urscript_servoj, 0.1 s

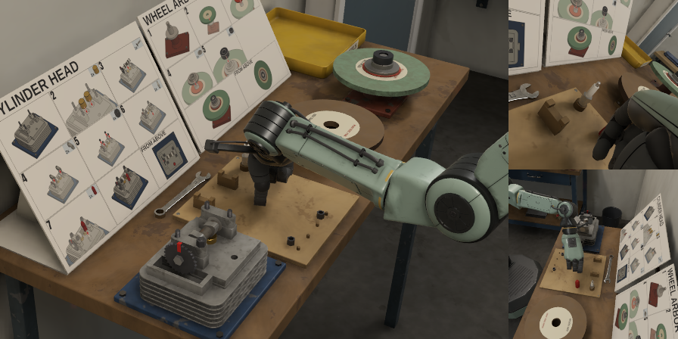R joints -7 25 66 -37 -71 65, 726 -29 25, 4 -6 -100, 62 -78 7, 11, tips 22 35 129, 24 77 130, 8 52 90, -13 48 79. Torso joints 774. Camera -163 904 918, 59 -60 -55, -69 -72 5
servoj([-0.1245, 0.4412, 1.1467, -0.6378, -1.2394, 1.1332])
rq_move(231)
set_thumb([0.022, 0.035, 0.129])
set_index([0.024, 0.077, 0.130])
set_middle([0.008, 0.052, 0.090])
set_ring([-0.013, 0.048, 0.079])
set_torso([0.774])

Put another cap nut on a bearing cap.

servoj([-0.1256, 0.4450, 1.1282, -0.6413, -1.2282, 1.1431])
set_thumb([0.023, 0.035, 0.129])
set_middle([0.008, 0.052, 0.089])
